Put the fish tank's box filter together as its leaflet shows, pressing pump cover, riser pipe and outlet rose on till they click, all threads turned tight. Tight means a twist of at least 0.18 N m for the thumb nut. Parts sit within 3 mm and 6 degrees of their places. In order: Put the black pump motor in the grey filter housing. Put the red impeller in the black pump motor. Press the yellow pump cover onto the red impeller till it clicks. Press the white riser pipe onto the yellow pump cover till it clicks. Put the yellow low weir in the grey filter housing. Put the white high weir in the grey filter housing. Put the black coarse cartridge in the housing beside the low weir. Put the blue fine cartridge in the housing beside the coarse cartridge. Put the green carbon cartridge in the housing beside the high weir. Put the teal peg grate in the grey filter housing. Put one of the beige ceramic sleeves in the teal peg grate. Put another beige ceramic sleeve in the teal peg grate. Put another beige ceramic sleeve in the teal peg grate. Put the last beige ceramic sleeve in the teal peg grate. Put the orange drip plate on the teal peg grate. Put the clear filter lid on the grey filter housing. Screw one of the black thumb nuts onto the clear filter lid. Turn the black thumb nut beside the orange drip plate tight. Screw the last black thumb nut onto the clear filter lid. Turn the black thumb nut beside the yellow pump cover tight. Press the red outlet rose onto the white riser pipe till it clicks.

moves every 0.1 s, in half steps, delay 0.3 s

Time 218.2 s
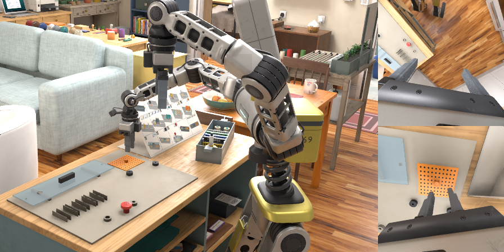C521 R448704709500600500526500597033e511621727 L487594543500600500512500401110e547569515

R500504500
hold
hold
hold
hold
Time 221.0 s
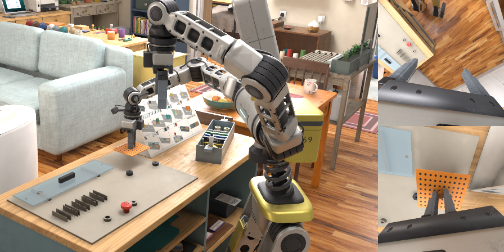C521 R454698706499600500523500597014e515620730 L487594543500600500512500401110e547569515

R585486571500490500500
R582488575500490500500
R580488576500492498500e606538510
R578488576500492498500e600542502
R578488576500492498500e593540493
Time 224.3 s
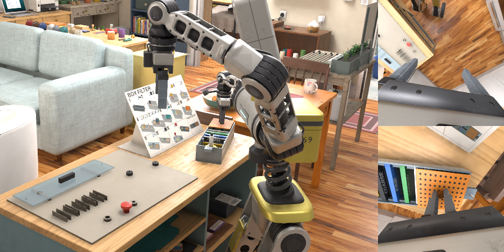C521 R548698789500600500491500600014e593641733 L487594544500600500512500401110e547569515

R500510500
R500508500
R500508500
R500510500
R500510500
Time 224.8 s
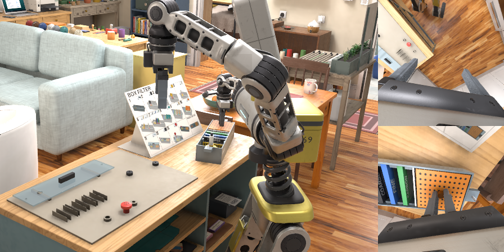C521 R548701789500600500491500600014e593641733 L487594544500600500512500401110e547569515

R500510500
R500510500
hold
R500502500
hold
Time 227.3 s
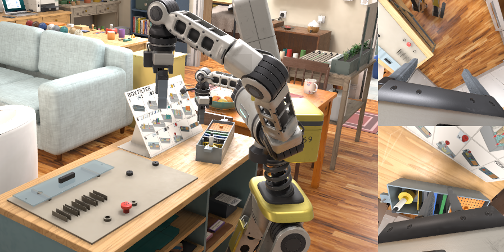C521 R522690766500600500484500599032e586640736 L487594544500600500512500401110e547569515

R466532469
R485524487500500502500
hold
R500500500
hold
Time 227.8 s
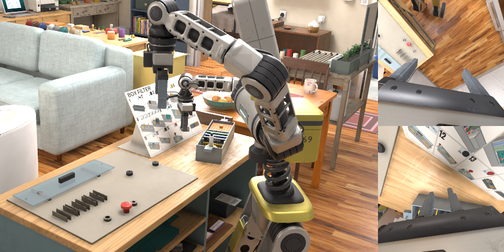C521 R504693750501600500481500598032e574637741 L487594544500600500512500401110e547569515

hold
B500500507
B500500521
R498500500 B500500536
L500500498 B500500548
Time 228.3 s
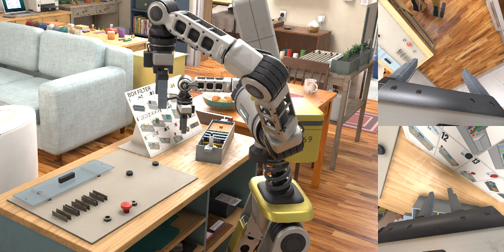C521 R503695749500600500481500598032e574637741 L488594543500600500512500401110e547569515

R498500498 L502500498 B500500558
L502500498 B500500566
B500500571
B500500572
B500500570
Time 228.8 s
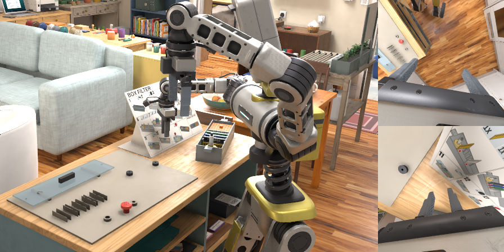C521 R481695734500600500464500593032e556637739 L501594529500600500528500404110e562569512

R500500500 B500500566
B500500558
B500500548
B500500535
R500500502 B500500521
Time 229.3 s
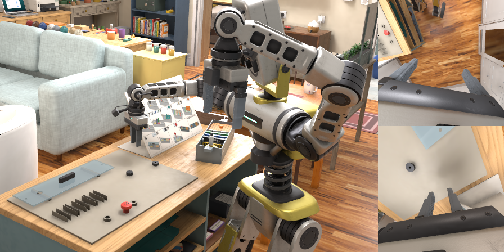C521 R453695705500600500441500581032e524637729 L526594512500600500553500415110e590569511

L498500502
R502500502
R502500502
hold
hold
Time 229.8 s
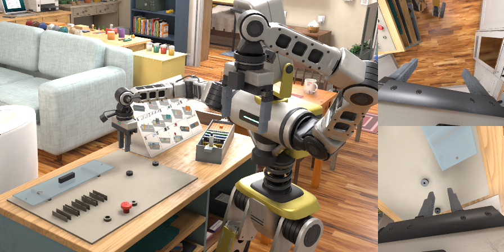C521 R445695693500600500434500575032e511637722 L536594508500600500560500420110e602569513

hold
R487484491
R470472478500496500500
R445480460500492500500
R428498446500490500500
R418510440500488500500
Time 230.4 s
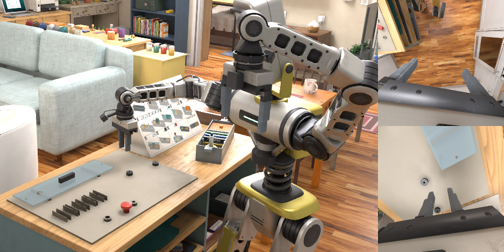C521 R446695694500600500434500575032e511637722 L536594508500600500560500420110e601569513

R414514439500486500500
R415516437500486500500
R417516435500486502500
R417518437500486502500
R416520439500486502500
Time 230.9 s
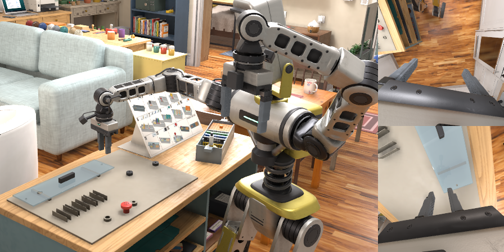C521 R428693681501600500428500569032e489626712 L536594508500600500560500420110e601569513

R420524444500490502500
R432530451500492502500
R454534466
R475532482
R490522495
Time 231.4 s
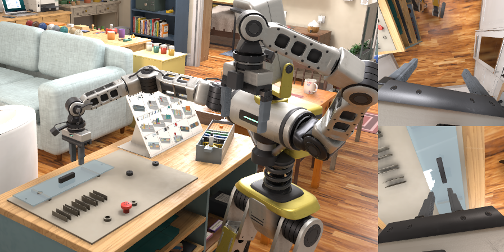C521 R403698662500600500419500559032e467621686 L536594508500600500560500420110e601569513

R496510498
R498502500500500500500
hold
hold
hold
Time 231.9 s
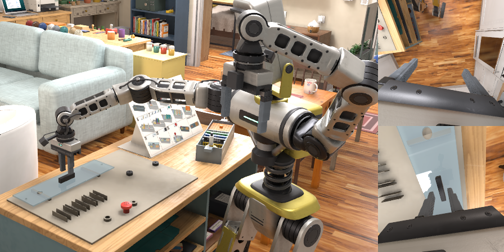C521 R397705657500600500418500558032e463626675 L536594508500600500560500420110e601569513

hold
R500512500
R500524500
R500528500
R500526500
R500520500
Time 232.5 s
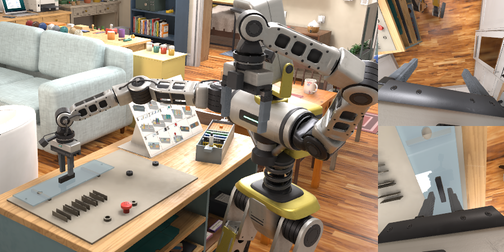C521 R397707657500600500418500557032e462627674 L536594508500600500560500420110e601569513

R500514500
hold
hold
R500500500500500500468
hold
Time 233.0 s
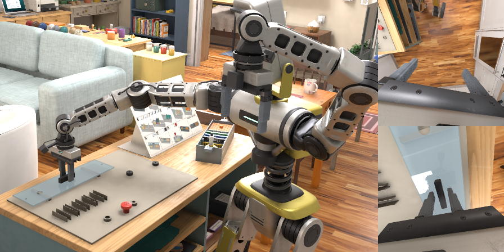C521 R397712657500600500418500557032e462631672 L536594508500600500560500420110e601569513

hold
hold
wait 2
R502478502
R510456505
R531440514500496500500
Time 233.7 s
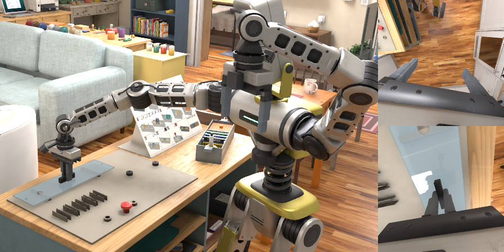C521 R397712657500600500418500557013e462631672 L536594508500600500560500420110e601569513

R556432524500492500500
R574434530498492500500
R584438533498492500500
R586442535500490498500
R585442537500490498500
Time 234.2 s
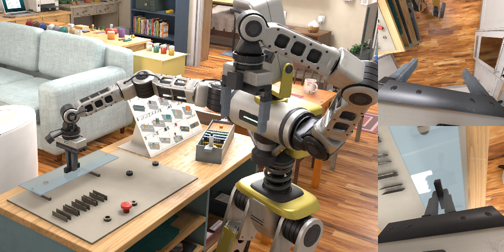C521 R401703659500600501417500556013e467622685 L536594508500600500560500420110e601569513

R585442537500490498500
R587444537500490498500
R587448537500490498500
R584454535500492498500
R568478529
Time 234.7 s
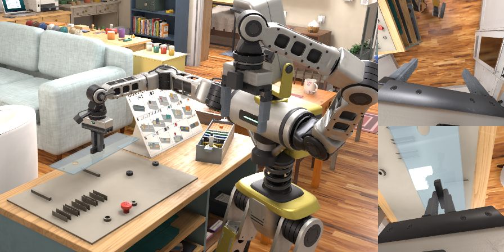C521 R426685670499600500412500547013e486625710 L536594508500600500560500420110e601569513

R549502520e545524520
R525510510e521516508
hold
R502498502500500500500
R500498500
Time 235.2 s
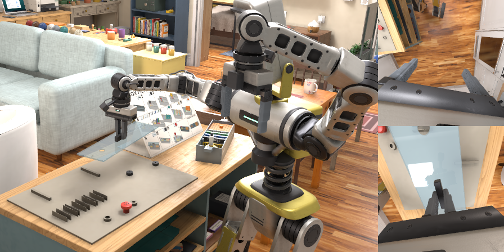C521 R445677678500600500409500542013e503633720 L536594508500600500560500420110e601569513

R500498500 B500500499
B500500493
B500500482
B500500469
R502500502 L498500502 B500500457
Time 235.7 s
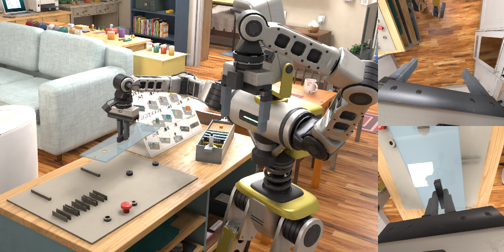C521 R446678678500600500409500542013e504634720 L536594508500600500560500420110e601569513

B500500446
R500498502 B500500437
R500498502 B500500431
B500500427
R502498500 L500500500 B500500425
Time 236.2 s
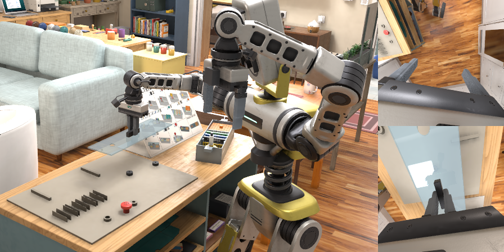C521 R454678692500600500415500552013e519634729 L524594513500600500551500414110e588569511

B500500425
B500500428
B500500433
B500500440
B500500450
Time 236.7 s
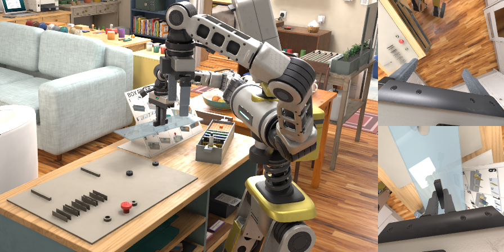C521 R479678723500600500432500573013e552634740 L498594532500600500526500403110e558569512

R498498500 B500500461
R498498498 B500500472
R498498498 L502500498 B500500485
R498498498 L502500496
hold
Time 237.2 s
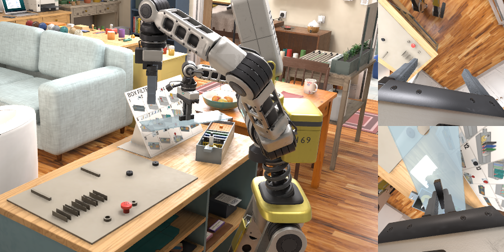C521 R506678742500600500450500587013e579634743 L481594552500600500503500400110e537569519

hold
hold
hold
R506482502
R515470509500496500500
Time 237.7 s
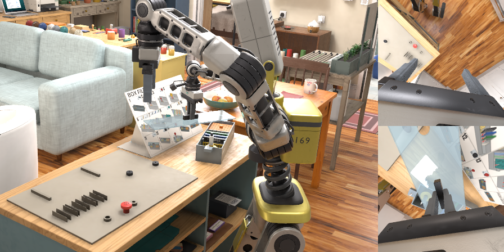C521 R511678744500600500453500588013e582634743 L479594555500600500500500400110e535569519

R536476521500474500500
R558492535500450500500e555494484
R569504541500438500500e566484479
R571512544502434500500e566482475
R571518544502432500500e560490473
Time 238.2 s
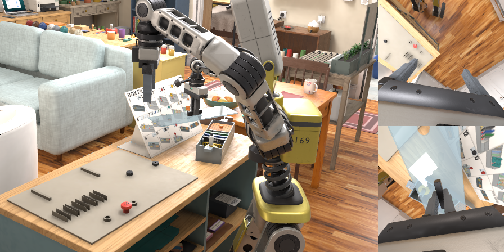C521 R515674747500600500446500584013e585635742 L479594555500600500500500400110e535569519

R569522541500436498500
R561528537500452498500
R552532530500472500500
R535530519502488500500
R517524509
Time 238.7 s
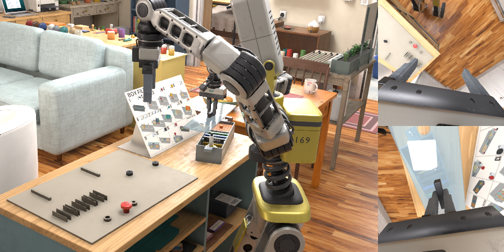C521 R535678759500600500406500533013e602631735 L479594555500600500500500400110e535569519

R506514502
R502506502
hold
hold
hold
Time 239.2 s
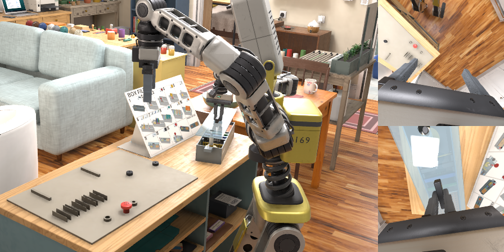C521 R542685763500600501403500525013e607632732 L479594555500600500500500400110e535569519

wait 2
R498500498
R498502498500500502500e500512498
R498506498e504510496
R500508500
R500508500
R500508500
R500510500
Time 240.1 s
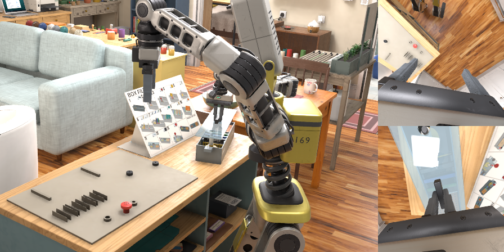C521 R541686763499600501403499525013e607633732 L479594555500600500500500400110e535569519

R502510500
R500508498
R500508498
R500508500
R500508500
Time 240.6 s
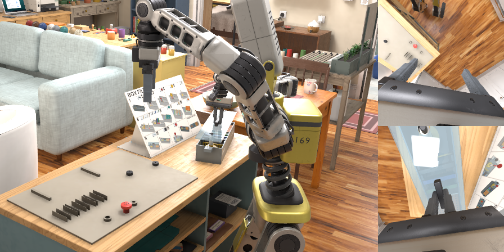C521 R541689763499600500403499525013e607633732 L479594555500600500500500400110e535569519

R500508500
R500508500
R500508500
R500508500
R500510500
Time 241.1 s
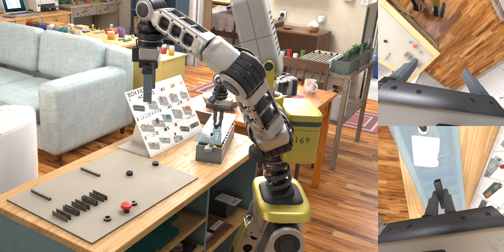C521 R542692763499600500403499525013e607633732 L479594555500600500500500400110e535569519

R500510500
R500508500e498508500
R500508500
R500508498
R500508498
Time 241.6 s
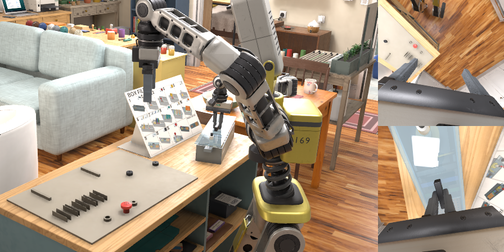C521 R542695763499600501403499525013e607633732 L479594555500600500500500400110e535569519

R500508500
R500510500
R500506500
R500502500
hold
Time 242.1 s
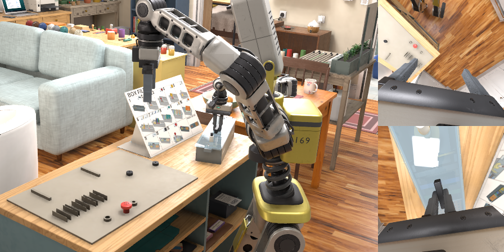C521 R542698763499600501403499525013e607634732 L479594555500600500500500400110e535569519

hold
R500502500500500502513
hold
hold
hold
hold
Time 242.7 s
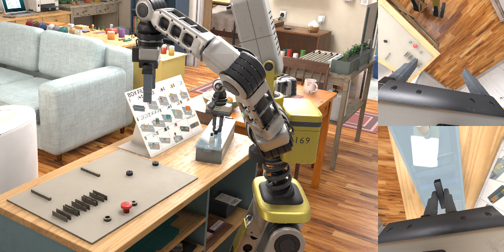C521 R542699763500600500403500525016e606634732 L479594555500600500500500400110e535569519

hold
R498476498
R494452494e500498500
R476442476
R453446458500502500503
R436470443500506498500
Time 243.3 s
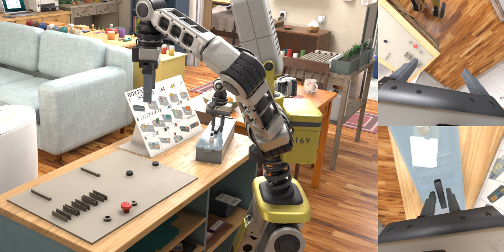C521 R542698763499600500403499525026e607634732 L479594555500600500500500400110e535569519

R427496432500508498500e450496530
R423512430500508500500e439496531
R421514430498506500505e435496531
R423516428498506500500
R423516430500508502500
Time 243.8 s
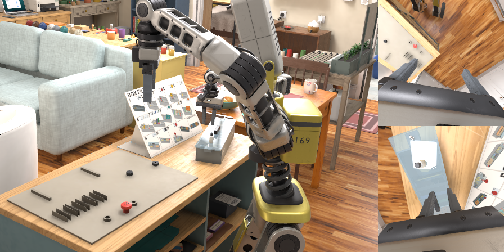C521 R530687753499600501404499528029e599632737 L479594555500600500500500400110e535569519

R423516430500508500500
R423514430498506500505
R423516430498506500500
R423516430500508502500
R423514430500508502500
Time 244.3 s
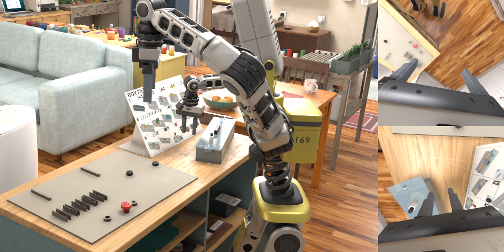C521 R507691731500600501406500535034e578628744 L479594555500600500500500400110e535569519

R423514430498508500500
R423516430498508500500
R423516430500506502503
R423514430500506502500e397488456
R423514430500508502500
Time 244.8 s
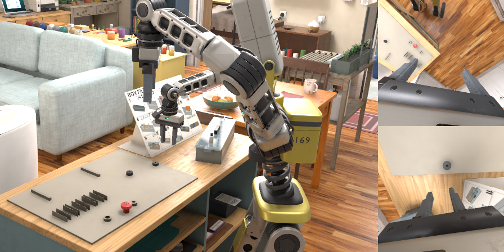C521 R486695712500600500409500541039e548623744 L479594555500600500500500400110e535569519

R423516430500508502500
R425520430500506500500
R433528437500504500500
R444538448
R464540469
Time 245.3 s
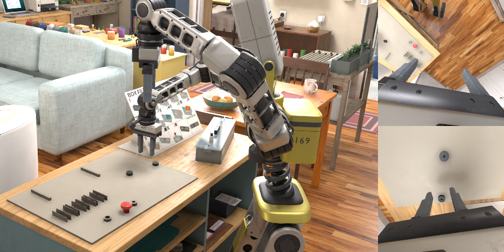C521 R467699695500600500412500547042e521621732 L479594555500600500500500400110e535569519

R483534487
R494520498
R498510498
hold
R500502500500502500500
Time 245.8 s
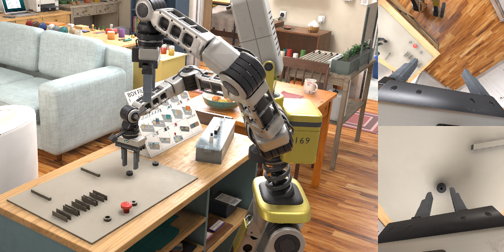C521 R453708681501600500413500550042e507626719 L479594555500600500500500400110e535569519

R500500502
hold
hold
R500510500500504500500
R500520500500508500500
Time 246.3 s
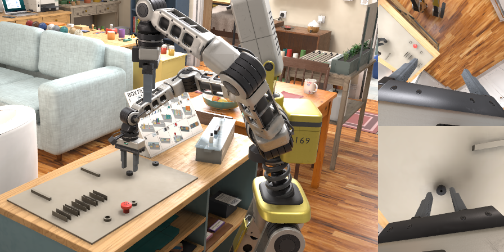C521 R452710681500600500413500550042e507627718 L479594555500600500500500400110e535569519

R500524500500508500500
R498520500500508500500
R498516500
R500512500
hold
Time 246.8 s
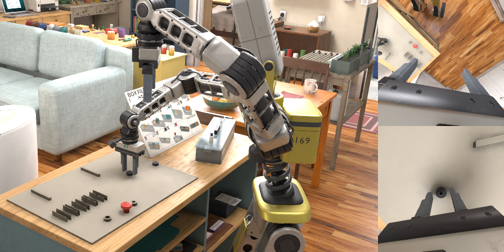C521 R452714681500600500416500554042e506629717 L479594555500600500500500400110e535569519

hold
R500500500500500502460
R500500500500500502460
R500500500500500500469
hold
